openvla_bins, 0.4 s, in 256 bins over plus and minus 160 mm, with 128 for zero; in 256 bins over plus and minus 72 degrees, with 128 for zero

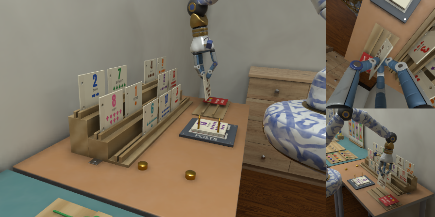R 164 -130 909, 16 96 24, -92 5 40, 0, tips 0 -11 146, 5 4 147, -6 4 146. Base. Camera 301, 5 -95 -31

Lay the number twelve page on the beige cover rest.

144 154 118 124 131 120 1 128 128 128 128 128 128 128 128 128 128 128 128
